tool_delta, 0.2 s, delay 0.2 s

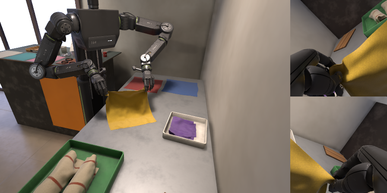R -209 416 804, 37 87 -33, 42 -47 -78, 0, tips 12 33 106, 17 43 106, 5 42 106, -11 39 103, -23 40 92. L 18 428 878, 5 94 -33, -12 33 93, 0, tips 18 -56 95, 18 -64 106, 4 -35 103, -11 -38 102, -23 -40 91. Base. Camera 1383, 1 48 88, 100 -3 0

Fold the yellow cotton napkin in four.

R504439523515500503500t504531486i499484494m499492496r500500500l500500500 L508557531489501500500t498496498i500504499m500502499r500499500l500500500 B500500500
